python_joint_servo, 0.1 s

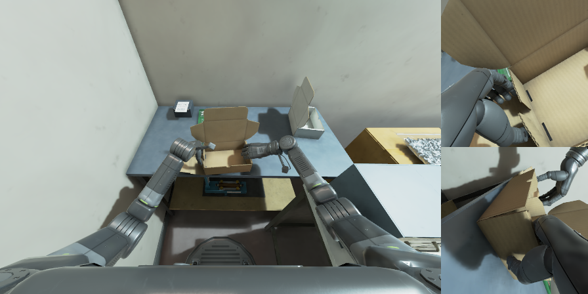R joints 31 23 -25 66 84 -66 -113, 537 -147 27, 47 26 -84, -22 96 17, 4, tips 15 42 121, 20 60 124, 4 60 124, -12 60 122, -29 62 109. L joints 23 12 -29 97 7 -75 38, 508 100 61, 1 -14 -99, -100 -7 0, 54, tips 14 -12 125, 21 -81 126, 4 -81 125, -13 -82 122, -28 -84 109. Torso joints 396. Base. Head 0 50. Camera 67 0 664, 64 0 -77, 0 -100 0
right.servo_j([0.541, 0.406, -0.437, 1.151, 1.467, -1.153, -1.967])
right.gripper.move(0.004)
right.move_thumb(0.015, 0.042, 0.121)
right.move_index(0.020, 0.060, 0.124)
right.move_middle(0.004, 0.060, 0.124)
right.move_ring(-0.012, 0.060, 0.122)
right.move_little(-0.029, 0.062, 0.109)
left.servo_j([0.394, 0.215, -0.511, 1.685, 0.116, -1.314, 0.668])
left.gripper.move(0.054)
left.move_thumb(0.014, -0.012, 0.125)
left.move_index(0.021, -0.081, 0.126)
left.move_middle(0.004, -0.081, 0.125)
left.move_ring(-0.013, -0.082, 0.122)
left.move_little(-0.028, -0.084, 0.109)
torso.move(0.396)
base.move(0.000, 0.000, 0.000)
head.move(0.000, 0.872)

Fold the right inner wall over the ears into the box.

right.servo_j([0.543, 0.399, -0.435, 1.132, 1.471, -1.151, -1.975])
right.gripper.move(0.000)
right.move_thumb(0.017, 0.062, 0.112)
right.move_index(0.020, 0.048, 0.120)
right.move_middle(0.005, 0.055, 0.122)
right.move_ring(-0.012, 0.057, 0.121)
right.move_little(-0.028, 0.060, 0.108)
left.servo_j([0.423, 0.212, -0.574, 1.654, 0.116, -1.295, 0.766])
left.gripper.move(0.061)
left.move_thumb(0.015, -0.008, 0.125)
left.move_index(0.021, -0.086, 0.126)
left.move_middle(0.004, -0.085, 0.125)
left.move_ring(-0.013, -0.087, 0.122)
left.move_little(-0.027, -0.086, 0.109)
